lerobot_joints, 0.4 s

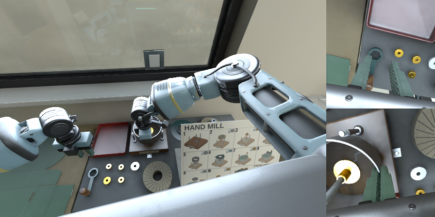R joints 103 7 -120 86 -86 62 -6, 443 -14 900, 3 -2 -100, -99 11 -3, 3. L joints 73 51 -76 112 72 -89 53, 407 243 930, 0 0 -100, -11 -99 0, 32. Torso joints 508. Base. Head -12 45. Camera 105 -17 1436, 69 -15 -71, -21 -98 0
{"right_j1.pos": 103.1, "right_j2.pos": 6.6, "right_j3.pos": -120.0, "right_j4.pos": 86.0, "right_j5.pos": -86.2, "right_j6.pos": 61.7, "right_j7.pos": -5.6, "right_grip.pos": 3, "left_j1.pos": 72.9, "left_j2.pos": 50.9, "left_j3.pos": -76.2, "left_j4.pos": 111.7, "left_j5.pos": 71.7, "left_j6.pos": -89.0, "left_j7.pos": 52.6, "left_grip.pos": 29, "t1.pos": 508.4, "forward.pos": 0.0, "left.pos": 0.0, "turn_left.pos": 0.0, "pan.pos": -12.0, "tilt.pos": 45.0}

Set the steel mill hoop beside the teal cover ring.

{"right_j1.pos": 110.7, "right_j2.pos": 9.6, "right_j3.pos": -115.5, "right_j4.pos": 91.6, "right_j5.pos": -82.3, "right_j6.pos": 67.3, "right_j7.pos": -5.4, "right_grip.pos": 0, "left_j1.pos": 72.8, "left_j2.pos": 50.9, "left_j3.pos": -76.3, "left_j4.pos": 111.7, "left_j5.pos": 71.7, "left_j6.pos": -88.9, "left_j7.pos": 52.6, "left_grip.pos": 29, "t1.pos": 508.8, "forward.pos": -0.2, "left.pos": 0.0, "turn_left.pos": 0.0, "pan.pos": -11.9, "tilt.pos": 45.0}
